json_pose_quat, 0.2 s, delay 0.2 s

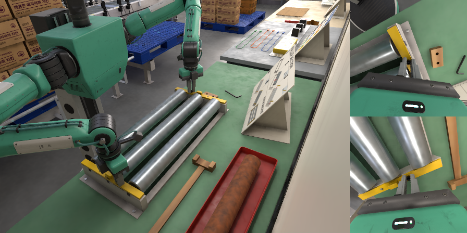R 465 -433 923, 1 0 -100, 90 -44 1, 12. L 481 174 923, -1 0 -100, 70 72 0, 12. Base. Camera 856 -779 1517, -36 72 -59, 91 41 -6
{"right": {"position": [0.465, -0.433, 0.923], "rotation": [0.001, 0.849, 0.528, 0.002], "gripper": 0.012}, "left": {"position": [0.481, 0.174, 0.923], "rotation": [0.002, -0.377, -0.926, 0.001], "gripper": 0.012}, "base": [0.000, 0.000, 0.000]}

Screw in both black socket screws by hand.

{"right": {"position": [0.465, -0.434, 0.923], "rotation": [0.001, 0.847, 0.532, 0.002], "gripper": 0.027}, "left": {"position": [0.482, 0.174, 0.923], "rotation": [-0.001, -0.373, -0.928, -0.001], "gripper": 0.027}}
